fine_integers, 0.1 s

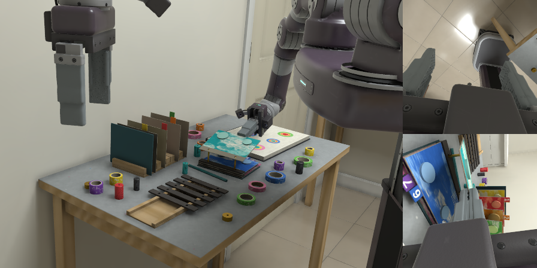R 232 -407 90, 46 84 -29, 14 26 96, 1. L 466 338 361, 0 0 -100, 0 -100 0, 94. Base. Camera 284 873 515, 6 -95 -32, -99 -8 6
23231,-40694,9030,5694,22400,16592,88,46557,33768,36133,31416,-2,-30,9400,0,0,0

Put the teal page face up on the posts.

23224,-40734,8683,5707,22406,16572,0,46567,33760,36127,31407,-1,-16,9400,-2,0,1
